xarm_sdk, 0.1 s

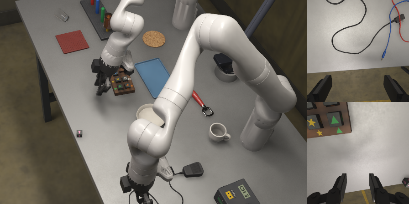R 547 -9 932, 26 -4 -97, 17 99 1, 40. L 583 476 1006, 0 0 -100, 0 100 0, 85. Camera 879 968 2173, -31 -54 -78, -93 36 12
right.set_servo_cartesian([547.3, -9.0, 932.5, 179.4, 15.1, 170.0])
right.set_gripper_position(398)
left.set_servo_cartesian([583.0, 475.5, 1005.9, 179.9, 0.1, -180.0])
left.set_gripper_position(850)

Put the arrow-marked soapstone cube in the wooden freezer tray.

right.set_servo_cartesian([577.4, 28.6, 929.8, 179.8, 15.5, 168.2])
left.set_servo_cartesian([583.0, 475.5, 1005.8, 180.0, 0.0, -180.0])
